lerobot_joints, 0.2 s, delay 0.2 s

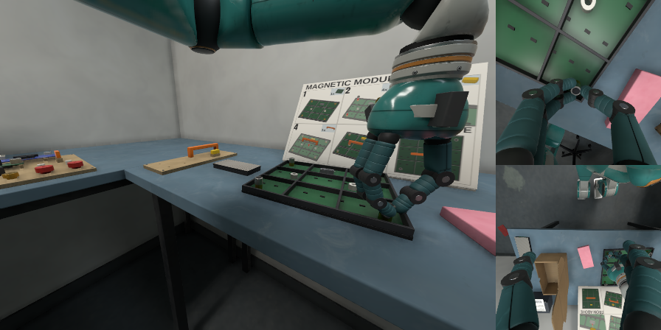R joints 144 77 -63 129 137 -101 2, 290 -150 1085, 0 0 -100, 0 100 0, 126, tips 0 -75 146, 12 74 147, -12 74 147. L joints 118 41 -81 105 -87 83 25, 444 -5 833, 1 0 -100, 44 -90 0, 5, tips 0 11 144, 12 -11 145, -12 -11 145. Torso joints 371. Base. Head 33 16. Camera 172 50 941, 81 52 -27, 54 -84 0
{"right_j1.pos": 144.1, "right_j2.pos": 76.8, "right_j3.pos": -62.6, "right_j4.pos": 128.8, "right_j5.pos": 136.7, "right_j6.pos": -101.3, "right_j7.pos": 2.4, "right_grip.pos": 100, "right_thumb_x.pos": 0.0, "right_thumb_y.pos": -74.9, "right_thumb_z.pos": 145.6, "right_index_x.pos": 11.5, "right_index_y.pos": 73.6, "right_index_z.pos": 146.7, "right_middle_x.pos": -11.5, "right_middle_y.pos": 73.6, "right_middle_z.pos": 146.7, "left_j1.pos": 117.8, "left_j2.pos": 41.2, "left_j3.pos": -81.2, "left_j4.pos": 104.7, "left_j5.pos": -86.7, "left_j6.pos": 83.3, "left_j7.pos": 25.2, "left_grip.pos": 4, "left_thumb_x.pos": 0.0, "left_thumb_y.pos": 10.9, "left_thumb_z.pos": 144.1, "left_index_x.pos": 11.5, "left_index_y.pos": -11.1, "left_index_z.pos": 145.5, "left_middle_x.pos": -11.5, "left_middle_y.pos": -10.6, "left_middle_z.pos": 145.3, "t1.pos": 371.0, "forward.pos": 0.0, "left.pos": 0.0, "turn_left.pos": 0.0, "pan.pos": 32.6, "tilt.pos": 15.6}

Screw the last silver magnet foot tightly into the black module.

{"right_j1.pos": 144.3, "right_j2.pos": 76.8, "right_j3.pos": -62.5, "right_j4.pos": 128.7, "right_j5.pos": 136.8, "right_j6.pos": -101.4, "right_j7.pos": 2.4, "right_grip.pos": 100, "right_thumb_x.pos": 0.0, "right_thumb_y.pos": -74.9, "right_thumb_z.pos": 145.6, "right_index_x.pos": 11.5, "right_index_y.pos": 73.6, "right_index_z.pos": 146.8, "right_middle_x.pos": -11.5, "right_middle_y.pos": 73.6, "right_middle_z.pos": 146.8, "left_j1.pos": 117.4, "left_j2.pos": 41.3, "left_j3.pos": -80.6, "left_j4.pos": 105.4, "left_j5.pos": -86.8, "left_j6.pos": 83.6, "left_j7.pos": -25.6, "left_grip.pos": 0, "left_thumb_x.pos": 0.0, "left_thumb_y.pos": 0.9, "left_thumb_z.pos": 139.0, "left_index_x.pos": 11.5, "left_index_y.pos": -3.9, "left_index_z.pos": 142.4, "left_middle_x.pos": -11.5, "left_middle_y.pos": -3.0, "left_middle_z.pos": 142.3, "t1.pos": 370.3, "forward.pos": 0.1, "left.pos": 0.1, "turn_left.pos": 0.0, "pan.pos": 32.4, "tilt.pos": 15.6}
